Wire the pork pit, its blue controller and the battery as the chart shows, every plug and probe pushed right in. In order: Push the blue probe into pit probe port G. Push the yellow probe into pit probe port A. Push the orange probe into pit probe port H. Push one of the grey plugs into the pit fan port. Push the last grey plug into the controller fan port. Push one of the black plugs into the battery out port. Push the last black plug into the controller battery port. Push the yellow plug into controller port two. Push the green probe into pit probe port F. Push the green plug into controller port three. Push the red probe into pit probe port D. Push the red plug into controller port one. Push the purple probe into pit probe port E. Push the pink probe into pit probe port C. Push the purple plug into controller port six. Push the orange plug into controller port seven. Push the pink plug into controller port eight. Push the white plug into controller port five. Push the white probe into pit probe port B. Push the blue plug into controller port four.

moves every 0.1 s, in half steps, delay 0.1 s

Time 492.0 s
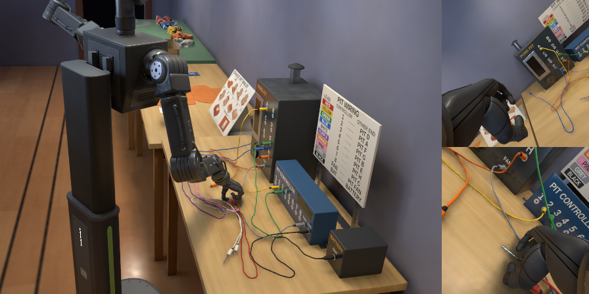C525 R526752662500600500595500530013t515521590i514557591m505536563r492534556l482532551e484677588 L440662766533594508408534479013t514478590i514442592m505463562r492466555l482467550e341591747

hold
R498502497t500505500i500496501
R498500497
Ri500496501
Ri500496500
Rt500501500i501496500
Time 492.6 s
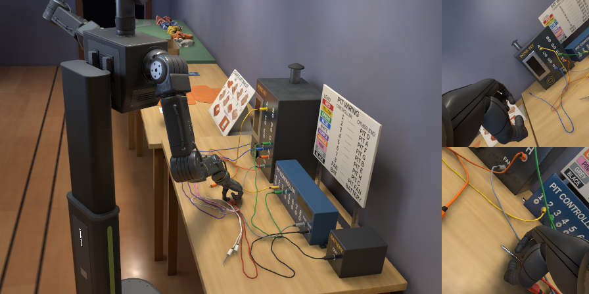C525 R526751662500600500595500530006t515526590i515553591m505536563r492534556l482532551e484677588 L440663766533594508408534479013t514478590i514442592m505463562r492466555l482467550e341591747

Rt500501500i501496500
R499500498t500502501i500496501
Rt500503500i500496501
Rt500503500i500496501
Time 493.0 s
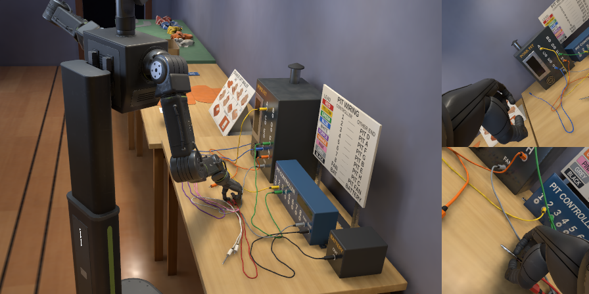C525 R526751662499600500595500530002t515528591i515548592m505536563r492534556l482532551e484677588 L439662766533594508408534479013t514478590i514442592m505463562r492466555l482467550e341591747

Rt500504500i501495500
Rt500504500i501495500
Rt500504500
Rt500501499i500499499m500500499l501500499
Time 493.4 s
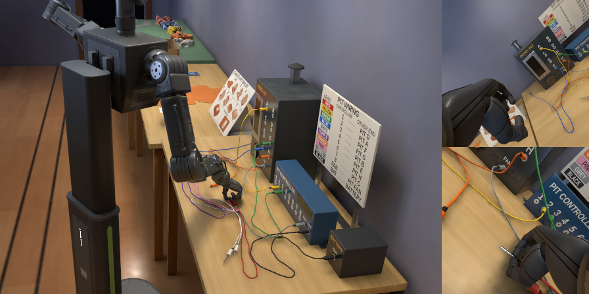C525 R526751662499600500595500530000t514531591i516544592m505536563r492534556l482532551e484677588 L440662766533594508408534479013t514478590i514442592m505463562r492466555l482467550e341591747

Rt501504497i501497497m500500497r500500498l501500498
Ri501496497
Rt501505498i501495498m500500497r500500497l501500498
Ri500495498m500500497l501500498
